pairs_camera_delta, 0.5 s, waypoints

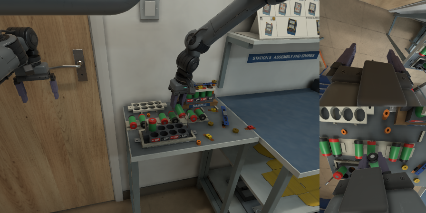R 77 -12 864, -15 77 62, 88 -18 43, 31. L -444 -37 718, -2 87 49, 95 -13 27, 94. Base. Camera 507, 2 -87 -49

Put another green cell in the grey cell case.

R: position x=-34 y=-1 z=-66 rotation rx=+26.9 ry=-21.9 rz=+10.3 grip=-31 | L: position x=+0 y=+0 z=+0 rotation rx=+0.0 ry=+0.0 rz=+0.1 | base forward=+0 left=+0 turn_left=+0.0
